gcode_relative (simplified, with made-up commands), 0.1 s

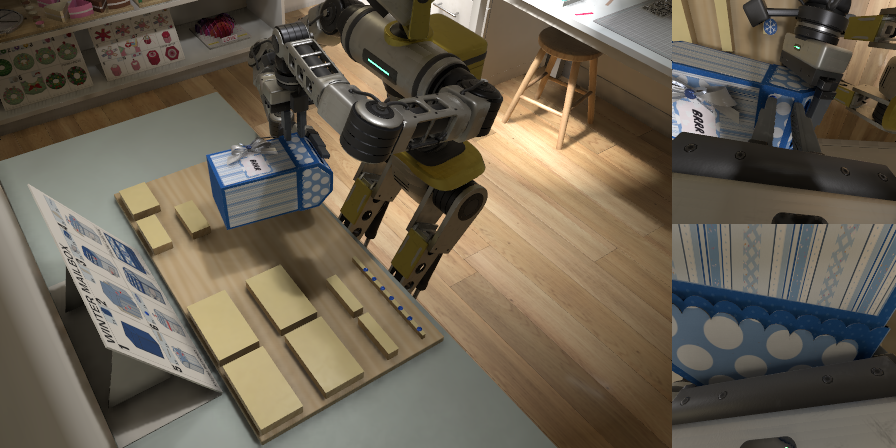R 295 32 140, 19 98 1, 38 -7 -92, 105. L 312 -19 230, 1 1 -100, -99 17 -1, 19. Base. Camera 854 924 1018, -41 -59 -70, -83 56 2

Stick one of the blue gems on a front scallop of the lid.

T1 G91 G1 X0.0 Y0.0 Z0.0 A0.0 B0.0 C0.0 S70.0
T2 G91 G1 X-0.7 Y12.2 Z7.5 A0.0 B0.0 C0.3 S19.2
